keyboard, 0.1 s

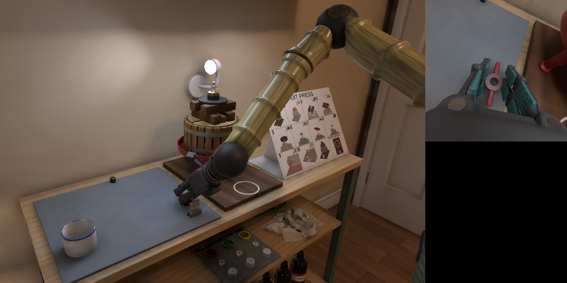R -64 491 801, -50 72 49, 70 0 72, 34. Camera 1274, 1 37 93, 100 -3 0

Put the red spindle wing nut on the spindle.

> r5 x12
